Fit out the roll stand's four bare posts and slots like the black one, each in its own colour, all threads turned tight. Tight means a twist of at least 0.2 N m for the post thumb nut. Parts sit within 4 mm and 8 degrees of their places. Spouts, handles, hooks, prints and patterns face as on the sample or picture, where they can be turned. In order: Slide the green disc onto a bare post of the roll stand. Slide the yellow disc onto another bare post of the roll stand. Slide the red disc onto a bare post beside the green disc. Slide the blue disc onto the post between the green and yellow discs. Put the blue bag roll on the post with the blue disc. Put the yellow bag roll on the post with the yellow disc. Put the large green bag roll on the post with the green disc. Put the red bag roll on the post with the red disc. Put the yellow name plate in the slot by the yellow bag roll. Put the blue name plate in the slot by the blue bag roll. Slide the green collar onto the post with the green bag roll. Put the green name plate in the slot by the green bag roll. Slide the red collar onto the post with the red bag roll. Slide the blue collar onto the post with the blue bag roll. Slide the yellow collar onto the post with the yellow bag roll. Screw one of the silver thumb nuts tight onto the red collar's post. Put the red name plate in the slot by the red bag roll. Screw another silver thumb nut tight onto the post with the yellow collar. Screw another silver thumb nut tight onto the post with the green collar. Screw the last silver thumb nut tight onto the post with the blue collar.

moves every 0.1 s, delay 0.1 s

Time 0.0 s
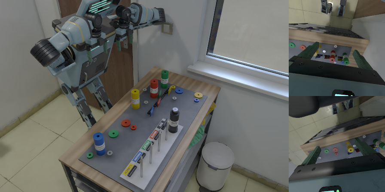C540 R436671541500600501559499581110e391630479 L470677586501600500558500581110e524648635

hold
B500499500
B501496499
B503493498
B505489497
B506485496
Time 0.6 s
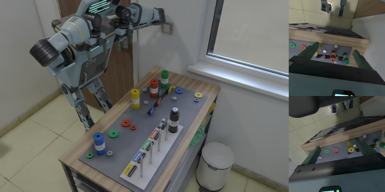C540 R435670539500600500559500581110e389630477 L469677583501600500559500581110e523648632

B507481494
B509478493
B510476493
B511473493
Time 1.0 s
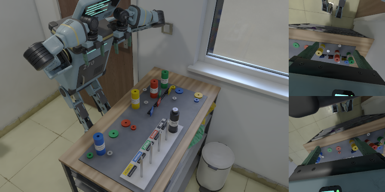C540 R432670529500600500560500580110e384630467 L466677573501600500560500580110e521648619

B511470492
B512468491
B513467490
B514465489
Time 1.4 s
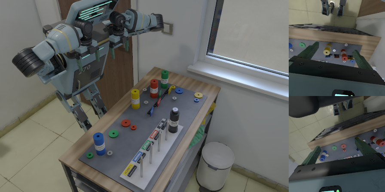C540 R426671514500600500562500578110e377630453 L462677557501600500562500578110e518648602

B515463489
B515462490
B515462490
B514462489
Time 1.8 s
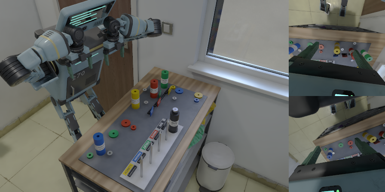C540 R419671496500600501565499576110e367630436 L456677538501600500565500576110e513648580

B514462489
B515463489
B515464489
B514465490
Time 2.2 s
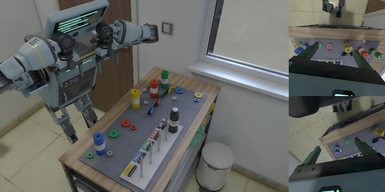C540 R410671478500600501568499574110e357630420 L449677519501600500567500574110e507648559

B513466491
B512468491
B511471491
B510473492
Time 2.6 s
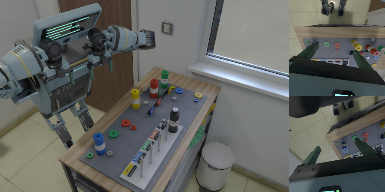C540 R402671463500600501570499572110e348630407 L442677502501600500569500572110e502648542

B510476493
B509479494
B507483495
B505486496
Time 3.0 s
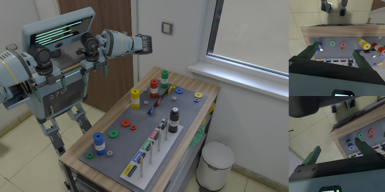C540 R397671452500600501571499570110e341630398 L437677490501600500571500571110e498648530

B504489497
B503493498
hold
hold
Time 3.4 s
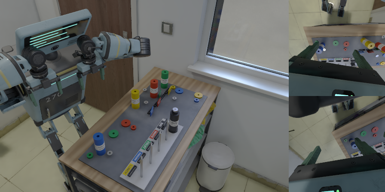C540 R394671448500600501572499570110e339630395 L435677486501600500571500570110e497648525

hold
hold
hold
hold
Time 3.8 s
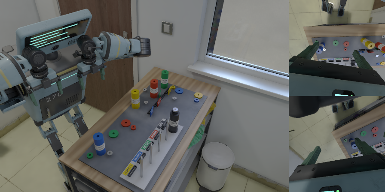C540 R395671448500600500572500570110e339630395 L435677486501600500571500570110e497648526

hold
hold
R500499500e503503498 L500501500
R499496500e514514492
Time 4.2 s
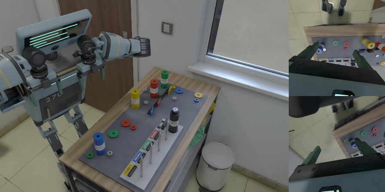C540 R395671448500600500572500570110e339630395 L435677486501600500571500570110e497648526

R500491500499500499500e523520489 Le500497503
R500486500e525518492 L501502500e500494505
R500483501e523514496 Le499492508
R500484501e520511499 Le498491509
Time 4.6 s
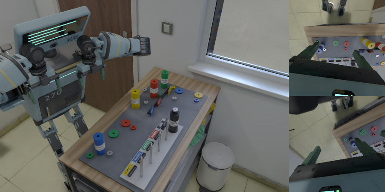C540 R394666448501600500572499570110e347637392 L435677486501600500571500570110e497646527

R500484500e516508502 L500500500e497490509
R500488499e512508503 L500501500e498493508
R501491499e504501504 L500499500e497493507
R501496499e499498503 Le498494505
